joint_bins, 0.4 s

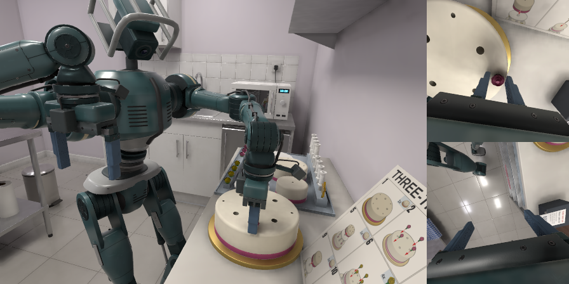R joints 109 78 -80 129 -67 110 -51, 302 -308 252, 0 0 -100, 96 29 0, 110. L joints 90 -6 -93 51 92 -87 77, 538 -63 97, 1 0 -100, 35 -94 0, 33. Torso joints 426. Base. Camera 724 -501 438, -55 78 -30, 81 59 4

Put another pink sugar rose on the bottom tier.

128 128 128 128 128 128 128 255 133 128 132 129 130 123 128 94 128 128 128 128
